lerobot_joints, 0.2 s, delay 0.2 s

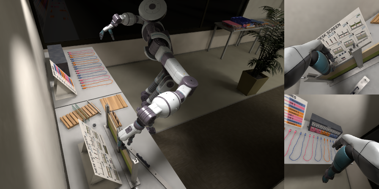R joints 21 86 9 132 -113 71 -136, 562 -406 351, 0 0 -100, 100 0 0, 119, tips 21 -14 152, 30 130 154, 6 130 155. L joints 135 118 -104 77 89 -59 -19, 304 987 242, -4 -1 -100, -91 -40 4, 12, tips 21 -42 153, 30 -74 155, 5 -74 154. Torso joints 481. Base. Camera 309 1618 1150, -9 -77 -63, -100 5 8
{"right_j1.pos": 21.3, "right_j2.pos": 86.1, "right_j3.pos": 9.0, "right_j4.pos": 131.6, "right_j5.pos": -112.9, "right_j6.pos": 70.5, "right_j7.pos": -136.1, "right_grip.pos": 100, "right_thumb_x.pos": 21.3, "right_thumb_y.pos": -13.5, "right_thumb_z.pos": 151.9, "right_index_x.pos": 29.9, "right_index_y.pos": 129.6, "right_index_z.pos": 153.6, "right_middle_x.pos": 5.7, "right_middle_y.pos": 130.3, "right_middle_z.pos": 154.5, "left_j1.pos": 134.7, "left_j2.pos": 118.0, "left_j3.pos": -104.3, "left_j4.pos": 77.0, "left_j5.pos": 89.1, "left_j6.pos": -59.4, "left_j7.pos": -19.0, "left_grip.pos": 10, "left_thumb_x.pos": 21.3, "left_thumb_y.pos": -41.6, "left_thumb_z.pos": 152.8, "left_index_x.pos": 30.2, "left_index_y.pos": -73.9, "left_index_z.pos": 154.6, "left_middle_x.pos": 5.4, "left_middle_y.pos": -74.1, "left_middle_z.pos": 154.1, "t1.pos": 481.2, "forward.pos": 0.0, "left.pos": 0.0, "turn_left.pos": 0.0}

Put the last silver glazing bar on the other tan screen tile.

{"right_j1.pos": 21.3, "right_j2.pos": 86.5, "right_j3.pos": 8.6, "right_j4.pos": 131.5, "right_j5.pos": -113.0, "right_j6.pos": 70.1, "right_j7.pos": -135.8, "right_grip.pos": 100, "right_thumb_x.pos": 21.3, "right_thumb_y.pos": -13.4, "right_thumb_z.pos": 152.0, "right_index_x.pos": 30.0, "right_index_y.pos": 129.5, "right_index_z.pos": 153.6, "right_middle_x.pos": 5.7, "right_middle_y.pos": 130.2, "right_middle_z.pos": 154.5, "left_j1.pos": 131.4, "left_j2.pos": 118.8, "left_j3.pos": -97.0, "left_j4.pos": 90.5, "left_j5.pos": 82.1, "left_j6.pos": -65.1, "left_j7.pos": -2.4, "left_grip.pos": 10, "left_thumb_x.pos": 21.6, "left_thumb_y.pos": -42.2, "left_thumb_z.pos": 152.8, "left_index_x.pos": 30.2, "left_index_y.pos": -73.7, "left_index_z.pos": 154.6, "left_middle_x.pos": 5.5, "left_middle_y.pos": -73.4, "left_middle_z.pos": 154.1, "t1.pos": 481.8, "forward.pos": 0.0, "left.pos": 0.0, "turn_left.pos": 0.0}
